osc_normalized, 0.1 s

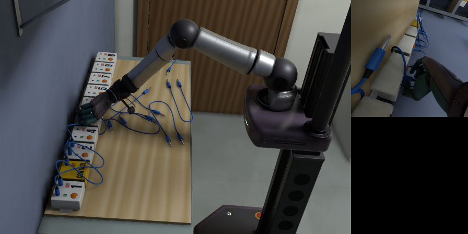R 761 -25 75, 91 4 -41, -1 100 7, 14, tips 18 26 107, 17 67 108, 6 45 72, -10 41 64, -21 39 59. Base. Camera 439 1262 1111, -2 -79 -61, -100 -3 7

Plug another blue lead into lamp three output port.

[-0.113, -0.014, 0.049, -0.010, 0.068, -0.041, 0.75, 0.000, 0.023, -0.007, 0.000, -0.015, -0.007, 0.001, -0.006, 0.010, 0.000, -0.006, 0.010, 0.000, 0.000, 0.000, 0.000, 0.000, 0.000]
